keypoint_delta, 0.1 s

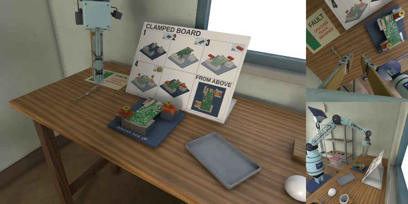R -192 315 710, -5 99 -10, 33 -8 -94, 32. Camera 440, 1 51 86, 100 -1 0

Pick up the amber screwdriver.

R464517547478497486511501505
